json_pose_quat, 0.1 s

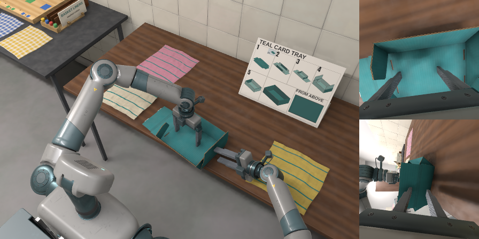R 595 -142 71, 11 92 -38, -5 -37 -93, 48. L 637 53 15, 1 0 -100, -13 -99 0, 119. Base. Camera -120 -497 1257, 51 39 -77, 58 -81 -4
{"right": {"position": [0.595, -0.142, 0.071], "rotation": [0.557, -0.828, 0.054, -0.032], "gripper": 0.048}, "left": {"position": [0.637, 0.053, 0.015], "rotation": [0.000, 0.998, -0.065, 0.003], "gripper": 0.119}, "base": [0.000, 0.000, 0.000]}

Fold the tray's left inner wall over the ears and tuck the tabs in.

{"right": {"position": [0.608, -0.125, 0.071], "rotation": [0.573, -0.817, 0.055, -0.038]}, "left": {"position": [0.636, 0.053, 0.006], "rotation": [0.000, 0.998, -0.067, 0.001], "gripper": 0.120}}
